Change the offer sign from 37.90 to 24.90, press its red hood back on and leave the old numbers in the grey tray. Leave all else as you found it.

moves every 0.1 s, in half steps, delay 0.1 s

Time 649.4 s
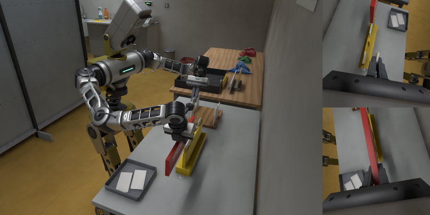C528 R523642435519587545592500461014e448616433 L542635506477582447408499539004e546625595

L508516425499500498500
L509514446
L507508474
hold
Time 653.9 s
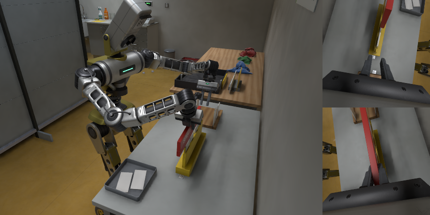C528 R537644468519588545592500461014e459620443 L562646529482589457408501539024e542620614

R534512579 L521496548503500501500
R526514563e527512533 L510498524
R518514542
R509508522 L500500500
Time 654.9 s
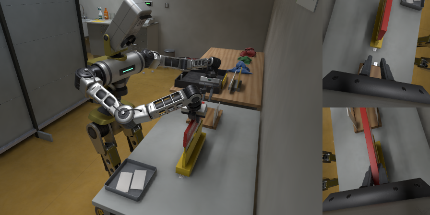C528 R543648484519587545592500461014e465623450 L565645535482589458408500539024e541619618

R499514498
R499514498
R500518500
R500520500
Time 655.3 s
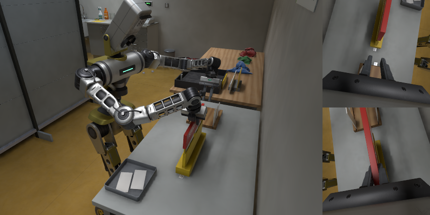C528 R543651483519587545592500461014e464624450 L565645535482589458408500539024e541619618

R500512500
R500504500
hold
hold
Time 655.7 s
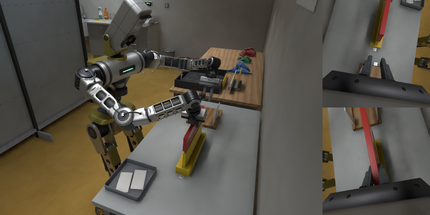C528 R543654483519587545592500461014e464625450 L565645535482589458408500539024e541619618

R500510500
R500520500
R500524500
R500522500
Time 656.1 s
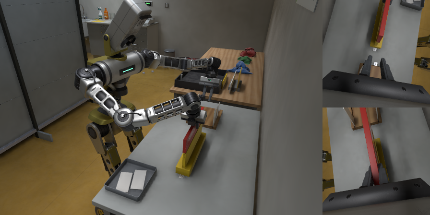C528 R543656483519587545592500461014e464626451 L565645535482589458408500539024e541619618

R500528500
R500536500
hold
R500536500
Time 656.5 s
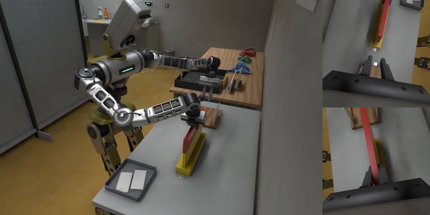C528 R543657483519587545592499462014e464626451 L565645535482589458408500539024e541619618

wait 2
R500524500
R500512500
R500504500
R500498500
R500496500
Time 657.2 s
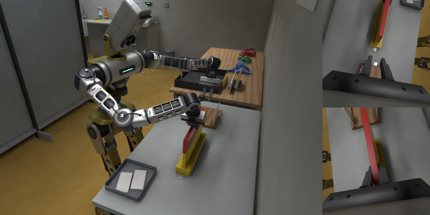C528 R543657483519587545592500462014e463627450 L565645535482589458408500539024e541619618

hold
hold
R500498500498500501532
R499496498
R495478489
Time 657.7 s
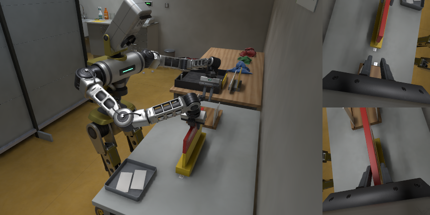C528 R543656483519587545592500462040e463626450 L565645535482589458408500539024e541619618

R490456476
R487434464
R482422460
R483432466
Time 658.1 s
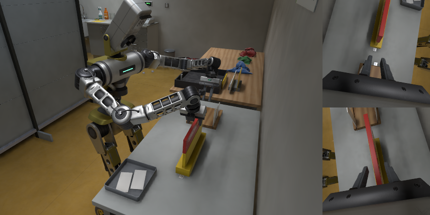C528 R540642476519588544592500461046e463619446 L565645535482589458408500539024e541619618

R489452474
R496474487 L500500500
hold
hold
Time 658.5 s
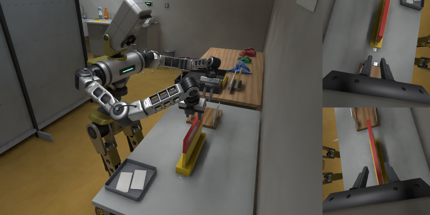C528 R539636473519588544592500462046e462616444 L565645535482589458408500539024e541619618

R500502500
hold
hold
hold
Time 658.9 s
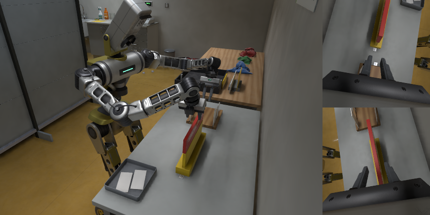C528 R539636473519588544592500462046e462616444 L565645535482589458408500539024e541619618

hold
hold
hold
hold
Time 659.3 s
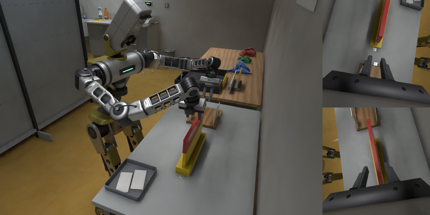C528 R539636473519588544592500462046e462616444 L565645535482589458408500539024e541619618

done
